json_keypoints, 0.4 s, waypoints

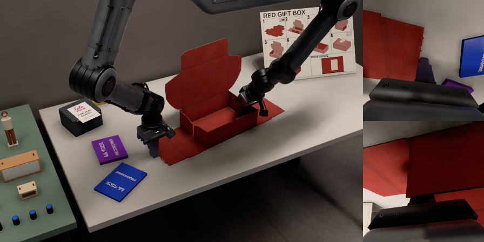R 262 -187 20, 47 12 -87, -24 97 0, 7. L 151 205 14, 1 0 -100, -24 97 0, 0. Base. Camera -1036 553 1045, 76 -29 -59, -36 -93 -1
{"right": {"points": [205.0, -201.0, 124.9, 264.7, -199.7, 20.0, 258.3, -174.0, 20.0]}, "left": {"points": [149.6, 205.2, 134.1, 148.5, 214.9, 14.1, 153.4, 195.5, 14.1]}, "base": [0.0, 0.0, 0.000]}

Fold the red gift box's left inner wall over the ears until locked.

{"right": {"points": [204.7, -200.9, 116.5, 264.6, -197.4, 11.9, 258.7, -174.1, 12.1]}, "left": {"points": [152.2, 194.7, 131.1, 151.0, 204.7, 11.1, 155.9, 185.3, 11.1]}, "base": [0.0, 0.1, 0.000]}
